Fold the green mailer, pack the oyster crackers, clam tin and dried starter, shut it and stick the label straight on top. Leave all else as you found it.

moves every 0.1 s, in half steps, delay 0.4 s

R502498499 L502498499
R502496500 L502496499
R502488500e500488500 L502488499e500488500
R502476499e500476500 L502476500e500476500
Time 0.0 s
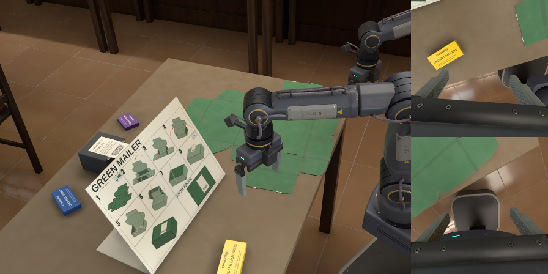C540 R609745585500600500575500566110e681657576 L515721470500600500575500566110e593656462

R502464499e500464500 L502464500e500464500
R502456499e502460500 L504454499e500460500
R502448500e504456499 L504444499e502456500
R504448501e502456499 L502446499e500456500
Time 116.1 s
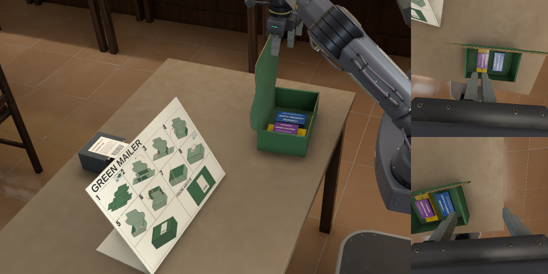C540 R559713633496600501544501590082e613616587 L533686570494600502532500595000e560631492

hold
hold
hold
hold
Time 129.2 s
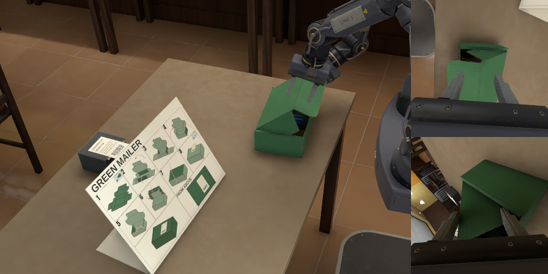C540 R561742606418550473557576467074e614635616 L553719557477597508408475532054e608613505

L492532500
L487526501
L481522504
R500498498499500498500 L476520505
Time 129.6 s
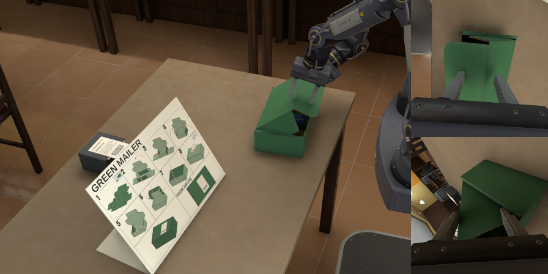C540 R561742606418550473557576467074e614635616 L555728565477597507408476532054e609620516

L476516505
L478512505
hold
hold
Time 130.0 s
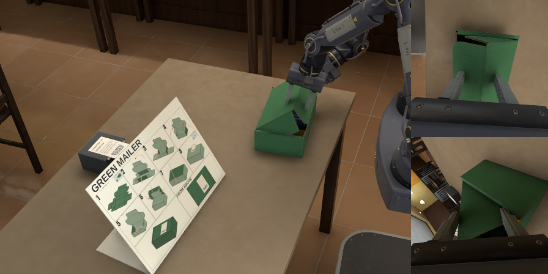C540 R561742606417550473556576467074e614635616 L552733566477597507408476532054e606623519

hold
R503500497499500498512 L499500498502500500496
hold
hold
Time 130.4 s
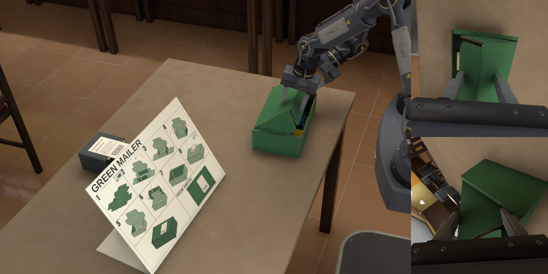C540 R561742607418550473557576467074e614635616 L548735567477597507408476532054e602625521

hold
hold
hold
R514496503
R531486516
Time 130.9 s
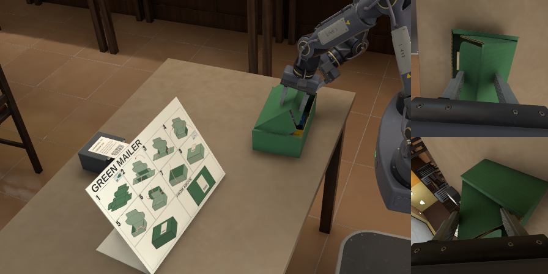C540 R561742607418550473557575467077e614635616 L548735567477597508408476532052e602625521

R548474530502500500500
R560464541
R565456547 L501506494501500506500
R561452544 L506516493504500515500
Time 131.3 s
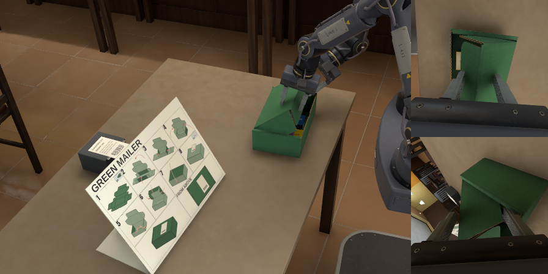C540 R562741607418550472557575466086e615634616 L548735567477597508408476532051e602625521

R556456538 L510524492507500522500
R550460531 L513532491509498529500
R535472519 L512534493511498531500
R515486508 L512534493511500531500
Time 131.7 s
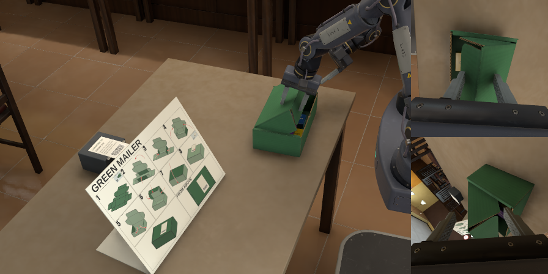C540 R575734616418550473557575467086e624629615 L549736567475596509409473532051e603625521

L512530493506500516511
L519526490496500491500
R499498496 L519520488491500471500
L517516490487500462500
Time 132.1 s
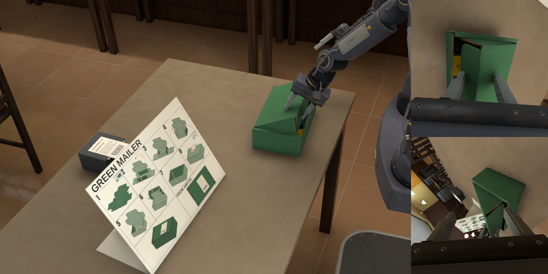C540 R583727622418550473557575467086e632623613 L551742566455588515417453529051e617630527

L512514495487500462500
L510514494487500462500
L509514496488500464500e411506485
L507512496488500466500
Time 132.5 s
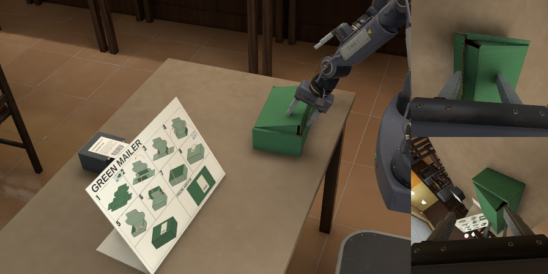C540 R583727622418550473557575467086e632623612 L554747565462592513414460530063e617632529

L505512497489500469500
L503512497492500475500
L502508499496500485500
hold
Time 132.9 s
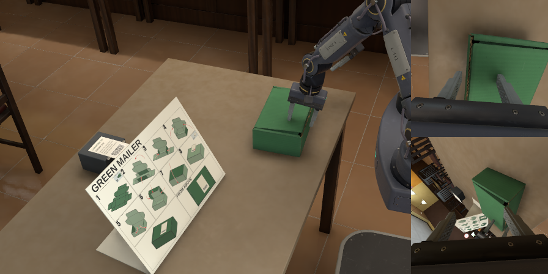C540 R583727622418550473557575467086e632623613 L556750564487599504406486533062e598631525

hold
hold
L503490497500500500500
L503472497501500502500
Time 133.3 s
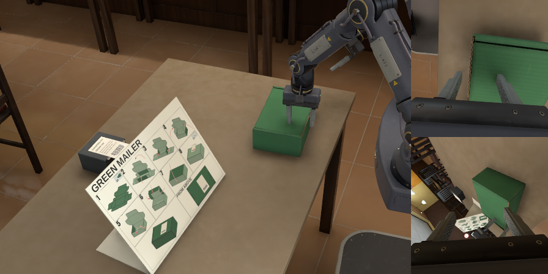C540 R583727621418550473557575467086e632623613 L556752564502600499406502533062e588634524

L500450498
L500436498501500502500
L500440498501500502500
L500454498
L500476498
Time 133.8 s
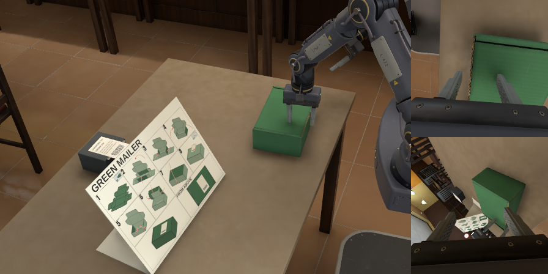C540 R583727622418550473557575467086e632623613 L557750564501600499406501533062e589632523

L500490498
hold
hold
B501502497
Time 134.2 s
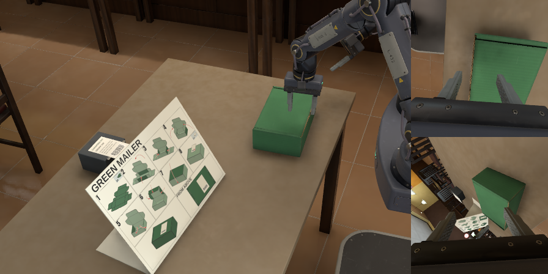C540 R583727622418550473557575467086e632623613 L557738564500600500406499533062e592626518

B503507489
B507515476
B511523463
B514531452
B517537443
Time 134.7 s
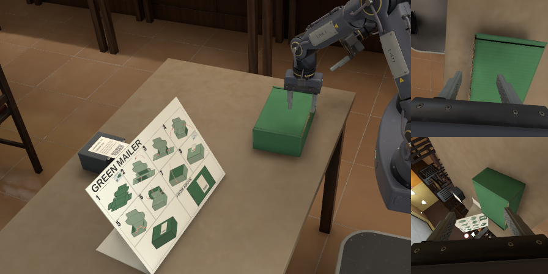C540 R583727622418550473557575467086e633623612 L556737564500600500406500533062e592626518

B521542433
B523546426
B524548423
B525550420
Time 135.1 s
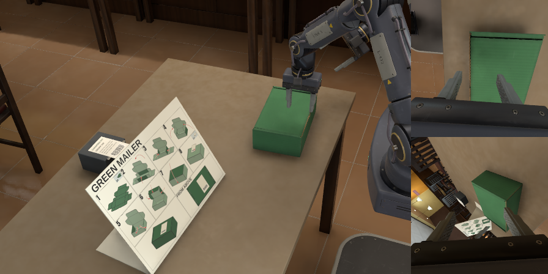C540 R588727620416550481553575461086e636623606 L555737566500600500409500542062e587626516

B525549421
L500498498 B524547423
B522544428
B520541434
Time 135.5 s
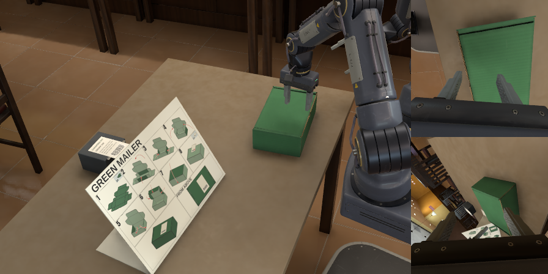C540 R597727616414550499544575451086e641623593 L554737570500600500420500560062e574626515

B517534446
B514528455
B510521466
B505514479
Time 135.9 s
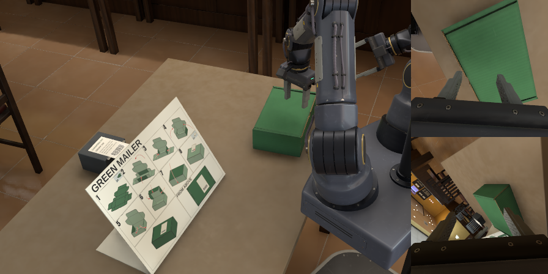C540 R606727610416550519532575442086e643623578 L554737574500600500436500576062e561626516

hold
hold
hold
hold
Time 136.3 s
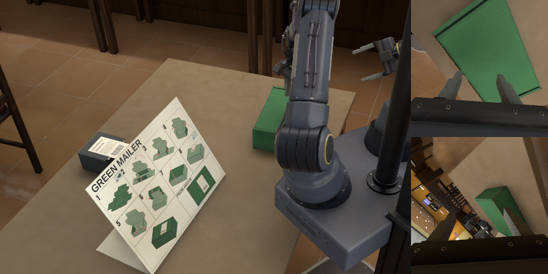C540 R610727606419550530524575439086e643623568 L553737577500600500446500584062e553626519

hold
hold
hold
L496498499
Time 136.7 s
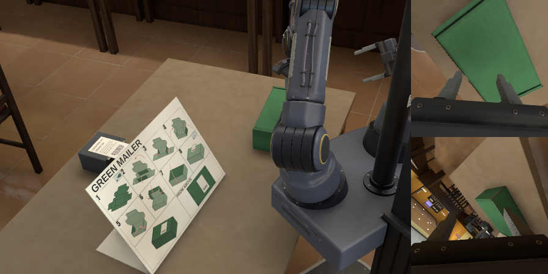C540 R611727605419550531523575438086e643623567 L554737577500600500448499585062e552626519

L479498511502498500500
L455500526503496503500
L429500538503492505500
L410500542505490505497
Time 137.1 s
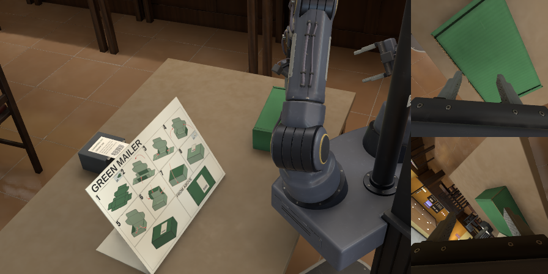C540 R610727605419550531523575438086e643623567 L553737577500600500448500585062e552626519

L399500541505490505500
L398500537505490505500
L393500536507490506500
L393500532507490506500
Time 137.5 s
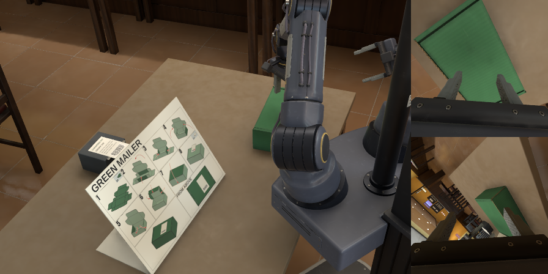C540 R610727605419550531523575438086e643623567 L543737584497600502444497583062e549628522

L392500527507490506500
L391500523507490506497
L390500519504490507500
L389498516504490507500
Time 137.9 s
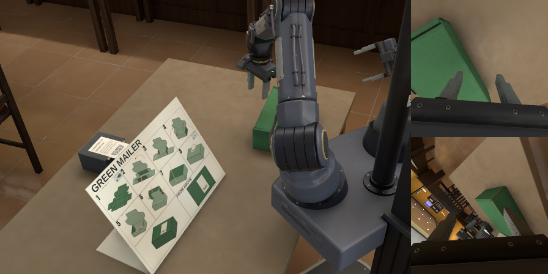C540 R610727605419550531523575438086e643623567 L521738592493600505439492578059e540632526

L389498514507490506500
L387500509507490506500
L388502504507488506500
L389500500507488506497
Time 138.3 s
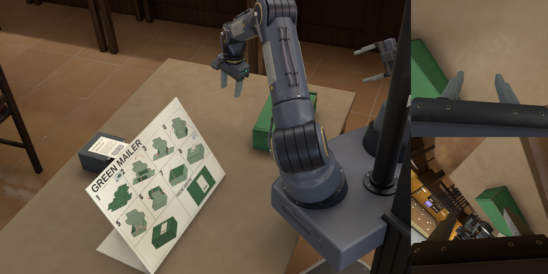C540 R610727605419550531523575438086e643623567 L498738597489599508433486573056e530637530

L390498494507490506500
L388500487504490507500
L390500479504490507500
L391500473507490506500
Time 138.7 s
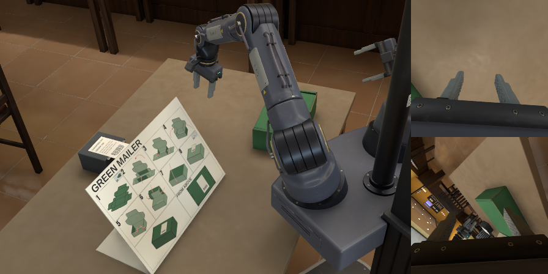C540 R610727605419550531523575438086e643623567 L475738599484598511428481567056e519642532

L394498464507490506500
L398500453507490506497
L405498442506490508500
L416500432504490507500
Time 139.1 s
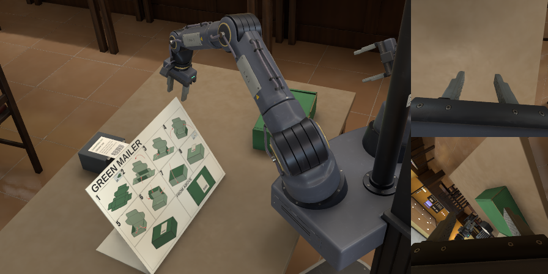C540 R610727605419550531523575438086e643623567 L451738596479597513425475561053e508648532

L425500420505488505500
L434500408507488506500
L448498403507490506500
L459498397505490505497
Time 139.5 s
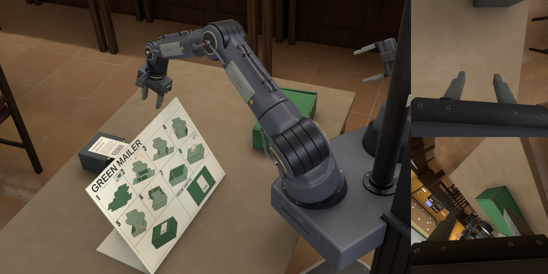C540 R610727605419550531523575438086e643623567 L431739586474595515422469554050e498650527

L470498394504490507500
L480498394504490507496
L490498413503492505500
L495500429501492502500
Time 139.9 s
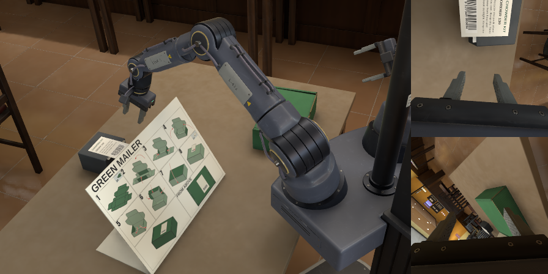C540 R610727605419550531523575438086e643623567 L418739568469593517419464547050e491644519

L499500463502496500500
hold
hold
hold
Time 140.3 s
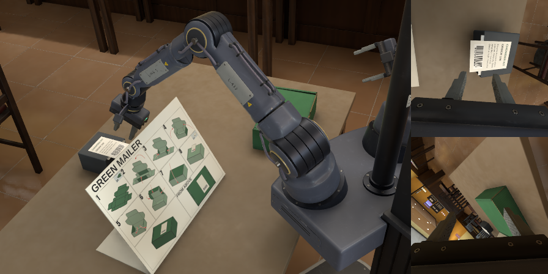C540 R610727605419550531523575438086e643623567 L414739548463591518418459540046e489636509

hold
hold
L487520501
L476542505
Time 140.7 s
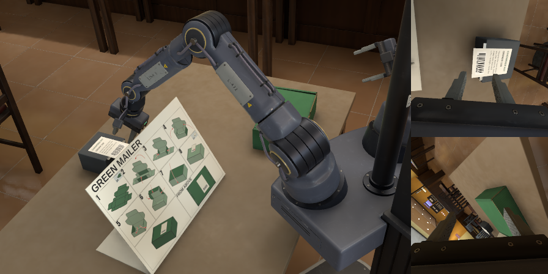C540 R610727605419550531523575438086e643623567 L414739545463591518417459539046e488634506

L472554505
L475552508
L480548507
L484540506
L491516504
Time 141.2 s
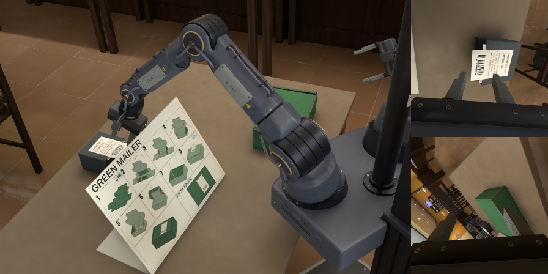C540 R610727605419550531523575438086e643623567 L411743545463591517417459539046e486638508

L496490499
L498476500
L498474500500500500460
L496480501498500500460
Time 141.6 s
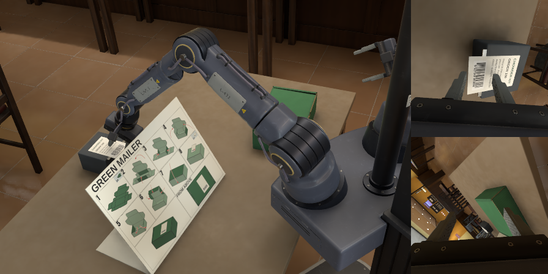C540 R610727605419550531523575438086e643623567 L407753547464591517417460539046e481647511

L496484501500500500460
L496490501
L498498500500500500460
L500500498500500500472
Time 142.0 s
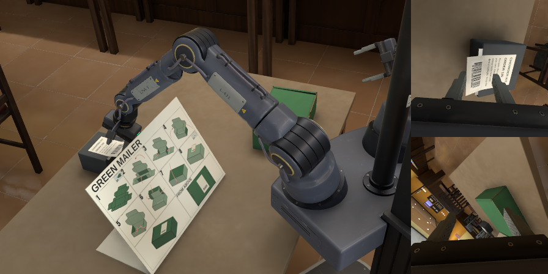C540 R610727605419550531523575438086e643623567 L406750548463591518417459539046e481646510

L500500498
hold
hold
L500480498
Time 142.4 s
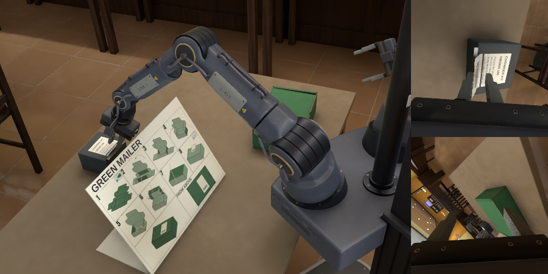C540 R610727605419550531523575438086e643623567 L405749548464592517417460539014e481646510

L500460498
L500446498
L502440499
L500422500
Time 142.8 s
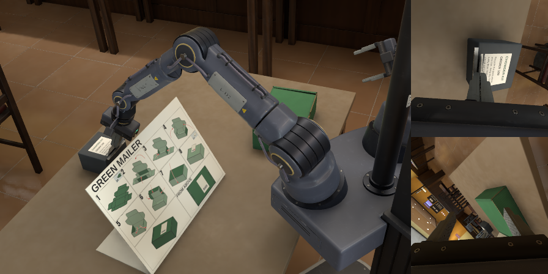C540 R610727605419550531523575438086e643623567 L405749548464592517417460539000e481646510

L500406498
L504394499500500502500
L512392503501502502500
L531402510506506508500
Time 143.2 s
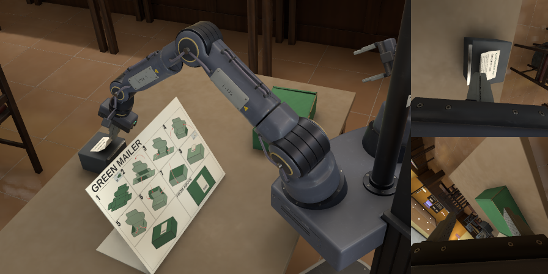C540 R610727605419550531523575438086e643623567 L405739548463591517417460539000e484640508

L552412517511512513500
L570420525515514516500
L580426528515516516500
L584438529515516516500
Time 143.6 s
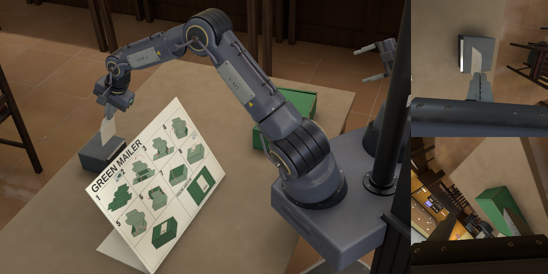C540 R610727605419550531523575438086e643623567 L406718549463591518418458539000e490631504

L589444532517516516500
L595454533517516516500
L595464531515516516500
L601474535516516518500
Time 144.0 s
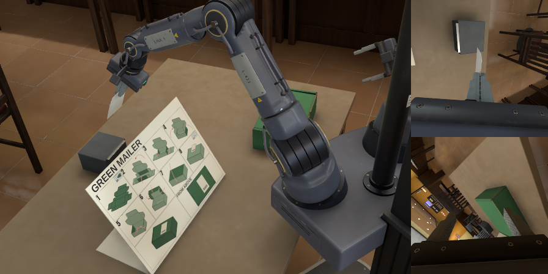C540 R610727605419550531523575438086e643623567 L419701553455584530427446542000e503617495

L601486533516516518500
L606498536517516516500
L603510533515516516500
L599522532516516518500
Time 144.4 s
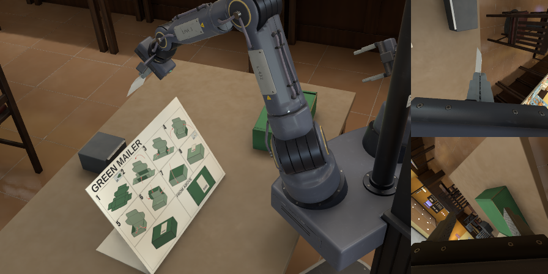C540 R610727605419550531523575438086e643623567 L438691561450574545440433543000e516609486

L597532532516516518500e584518553
L593542531517516516500e585530566
L590550528517516516500
L582556526515516516500
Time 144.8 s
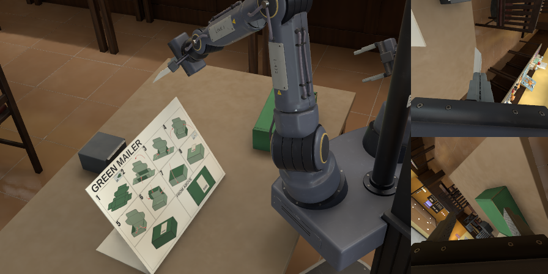C540 R610727605419550531523575438086e643623567 L460691568448562559454422541000e532606487

L575558522515516516500
L560552517513514514500
L546544513510510511500e548558557
L527524507507506506500e531538532
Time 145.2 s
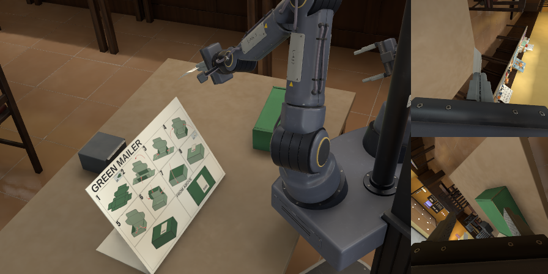C540 R610727605419550531523575438086e643623567 L480699575448547571469412536000e550612500

Le512514511
hold
hold
hold
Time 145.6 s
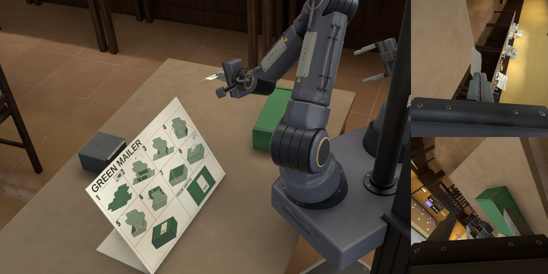C540 R610727605419550531523575438086e643623567 L493710580451536579481407530000e562625514

hold
B499498502
B496493508
B491484517
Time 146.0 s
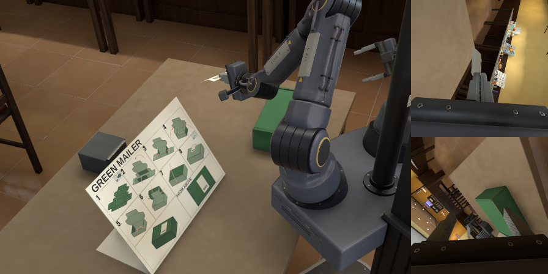C540 R610727605419550531523575438086e643623567 L494711580451534580482406529000e564627516

L502498499 B486475527
B482466537
B479458545
B476452551
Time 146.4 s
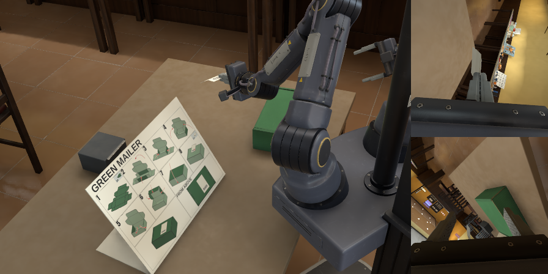C540 R610727605419550530524575439086e643623568 L494711579451534580482406529000e565626515

B473447557
B471443562
B469438566
B468435569
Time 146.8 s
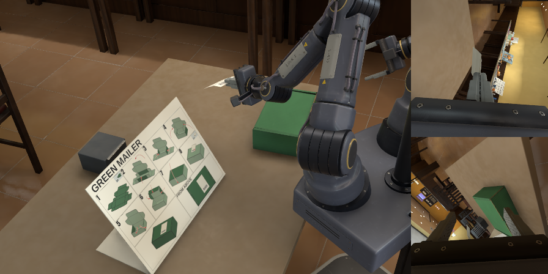C540 R612727608416550522530575441086e649623574 L499711570443534575479406527000e576626514

B468435570
B469436569
B470439565
B471441563
